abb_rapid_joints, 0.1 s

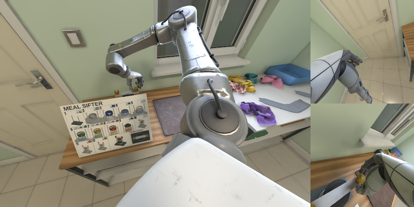R joints 98 74 -107 98 -100 94 -46, 560 -426 204, -1 0 -100, -7 -100 0, 40, tips 14 23 134, 25 78 135, 7 79 136, -11 43 71. L joints 14 81 20 132 80 -94 42, 490 449 371, 0 0 -100, -100 0 0, 104, tips 9 10 133, 25 -112 135, 6 -113 135, -11 -113 131. Torso joints 706. Base. Head -51 45. Camera 106 -63 627, 44 -55 -71, -78 -62 0
T_ROB_R: MoveAbsJ [98.0,74.4,-107.0,98.1,-100.0,94.1,-45.9], vmax, fine, tool0;
T_ROB_R: g_MoveTo 39.7;
T_ROB_R: Set_thumb [14.0,22.7,134.2];
T_ROB_R: Set_index [25.5,78.3,135.4];
T_ROB_R: Set_middle [7.0,79.0,135.6];
T_ROB_R: Set_ring [-10.7,43.5,71.1];
T_ROB_L: MoveAbsJ [14.0,81.0,20.2,132.3,79.9,-94.2,42.3], vmax, fine, tool0;
T_ROB_L: g_MoveTo 103.7;
T_ROB_L: Set_thumb [8.8,9.9,133.1];
T_ROB_L: Set_index [24.9,-112.5,134.8];
T_ROB_L: Set_middle [6.5,-112.6,135.3];
T_ROB_L: Set_ring [-11.4,-113.3,131.3];
Set_torso [705.7];
Set_base [0.0,0.0,0.0];
Set_head [-51.5,45.1];

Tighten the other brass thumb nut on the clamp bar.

T_ROB_R: MoveAbsJ [98.9,81.2,-106.6,108.1,-111.1,83.0,-64.2], vmax, fine, tool0;
T_ROB_R: g_MoveTo 39.6;
T_ROB_R: Set_thumb [13.9,23.1,134.2];
T_ROB_R: Set_middle [7.0,79.2,135.7];
T_ROB_R: Set_ring [-10.7,43.5,71.2];
T_ROB_L: MoveAbsJ [14.1,81.0,20.2,132.4,79.9,-94.1,42.3], vmax, fine, tool0;
Set_head [-51.3,45.0];
